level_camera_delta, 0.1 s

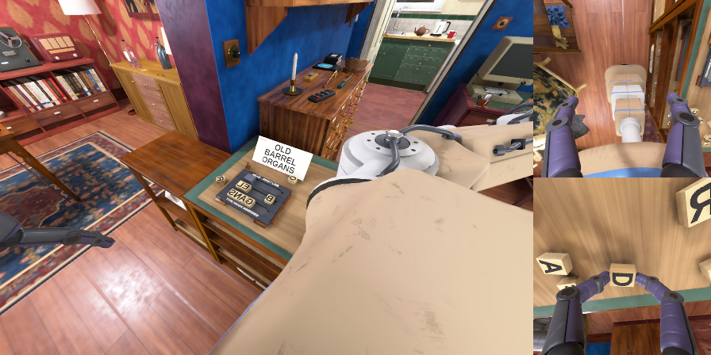R 485 562 352, 14 98 -15, 71 0 70, 31, tips 0 -24 146, 0 24 146. L -298 272 64, 0 100 0, 53 0 85, 126, tips 0 75 146, 0 -74 147. Base. Head -58 45. Camera 611, 0 71 70, 100 0 0

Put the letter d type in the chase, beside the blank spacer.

R485471506500489500485t500513496i500481493 L500500500 B500500500
